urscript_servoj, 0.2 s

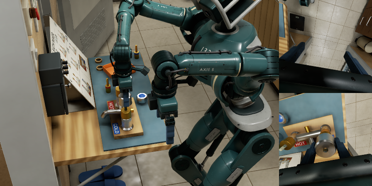R joints 112 11 -106 93 111 -78 77, 425 15 169, 0 0 -100, 1 100 0, 50. L joints -2 135 7 81 134 -99 -1, 372 466 395, 0 0 -100, 0 100 0, 110. Torso joints 347. Base. Camera 601 1456 1263, -13 -80 -59, -98 19 -4
servoj([1.9491, 0.1898, -1.8446, 1.6191, 1.9365, -1.3630, 1.3479]) # right
rq_move(139) # right
servoj([-0.0360, 2.3540, 0.1273, 1.4200, 2.3435, -1.7309, -0.0180]) # left
rq_move(0) # left
set_torso([0.347])
set_base([0.000, 0.000, 0.0000])

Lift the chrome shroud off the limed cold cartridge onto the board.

servoj([1.9736, 0.1877, -1.8457, 1.6103, 1.9630, -1.3710, 1.3362]) # right
rq_move(162) # right
servoj([-0.0371, 2.3536, 0.1273, 1.4208, 2.3431, -1.7294, -0.0176]) # left
set_base([0.000, 0.000, -0.0001])
